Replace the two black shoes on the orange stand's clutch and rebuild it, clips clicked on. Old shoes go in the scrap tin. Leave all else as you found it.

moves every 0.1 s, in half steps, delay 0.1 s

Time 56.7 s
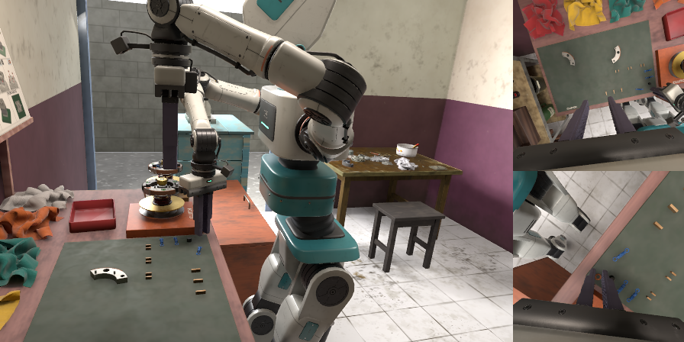C516 R469621498500600500429500430015e451521564 L462547422500600500482500598044e529508401

R500516500500502500500
R500508500500502500510
R500502500500500500507
hold
hold
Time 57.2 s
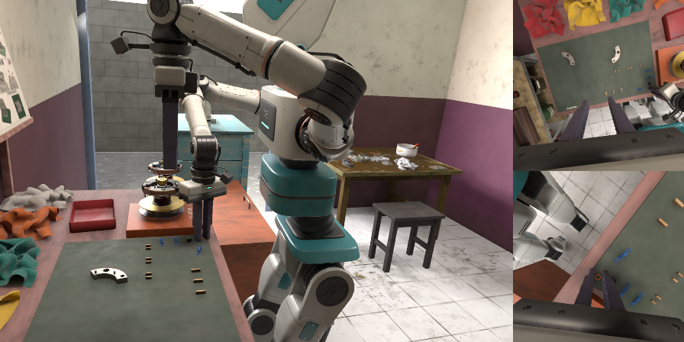C516 R469624498500600500427500431024e451523563 L462547422500600500482500598044e529508401

hold
R500502502
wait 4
R500476502500502500500
R498448502500504500500
R495420505500510500500
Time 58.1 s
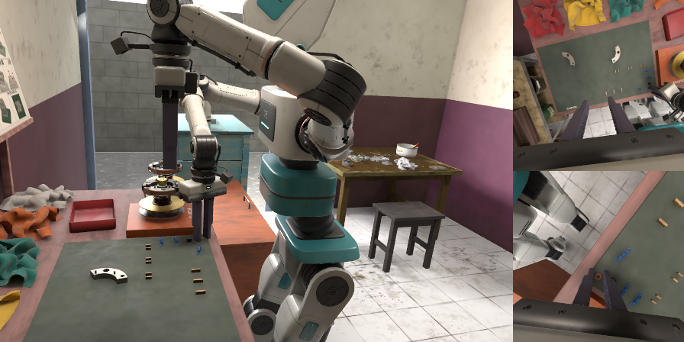C516 R469622498500600500427500432022e451522564 L462547422500600500482500598044e529508401

R490402512502518500500
R480396523502520500500
R470400533500522500500
R457416548500524500500e508454566
R445434561502524500500
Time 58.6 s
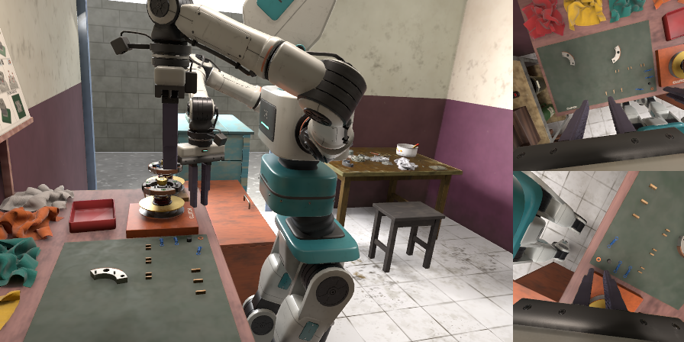C516 R465597503500600500417500444022e452509574 L462547422500600500482500598044e529508401

R436456573502522500500
R429476578500520500500
R428492583500518500500
R426500583502518500500
R425506581502518500500e508510566
